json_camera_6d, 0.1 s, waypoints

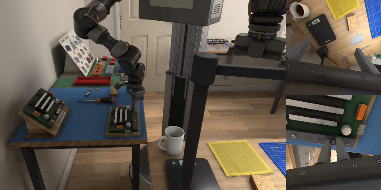R -40 68 1033, -2 88 47, -43 -43 79, 14. L 295 -41 572, -2 88 47, 81 29 -51, 110. Camera 590, 2 -88 -47
{"right": {"position": [-0.040, 0.068, 1.033], "rotation": [-0.904, 0.186, -0.386, -0.428, -0.431, 0.794], "gripper": 0.014}, "left": {"position": [0.295, -0.041, 0.572], "rotation": [0.587, -0.371, 0.719, 0.809, 0.286, -0.513], "gripper": 0.110}}

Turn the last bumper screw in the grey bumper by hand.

{"right": {"position": [-0.041, 0.068, 1.033], "rotation": [-0.336, 0.434, -0.836, -0.942, -0.173, 0.289], "gripper": 0.014}, "left": {"position": [0.295, -0.041, 0.572], "rotation": [0.581, -0.373, 0.723, 0.814, 0.283, -0.508], "gripper": 0.110}}
